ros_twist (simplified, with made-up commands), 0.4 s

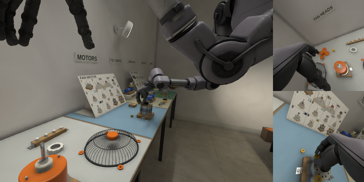R 387 -454 106, 0 1 -100, 65 -76 -1, 12, tips 14 33 123, 22 61 124, 5 59 124, -12 42 56, -28 40 51. L 602 157 394, 0 0 -100, -100 0 0, 96, tips 15 12 123, 26 -105 124, 5 -106 125, -16 -106 122, -40 -102 103. Base. Camera 468 399 360, -5 -98 -20, -100 4 5

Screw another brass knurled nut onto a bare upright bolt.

right_twist: {linear: {x: 0.001, y: 0.001, z: 0.000}, angular: {x: -0.01, y: 0.00, z: -1.12}}
right_gripper: {position: 0.014}
right_thumb: {thumb_x: -0.004, thumb_y: -0.026, thumb_z: 0.008}
right_index: {index_x: 0.001, index_y: 0.013, index_z: 0.003}
right_middle: {middle_x: 0.000, middle_y: 0.007, middle_z: 0.002}
right_ring: {ring_x: 0.000, ring_y: 0.000, ring_z: 0.000}
right_little: {little_x: 0.000, little_y: 0.000, little_z: 0.000}
left_twist: {linear: {x: 0.000, y: 0.000, z: 0.000}, angular: {x: 0.00, y: 0.00, z: 0.00}}
left_gripper: {position: 0.096}
left_thumb: {thumb_x: 0.000, thumb_y: 0.000, thumb_z: 0.000}
left_index: {index_x: 0.000, index_y: 0.000, index_z: 0.000}
left_middle: {middle_x: 0.000, middle_y: 0.000, middle_z: 0.000}
left_ring: {ring_x: 0.000, ring_y: 0.000, ring_z: 0.000}
left_little: {little_x: 0.000, little_y: 0.000, little_z: 0.000}
cmd_vel: {linear: {x: 0.000, y: 0.000}, angular: {z: 0.000}}
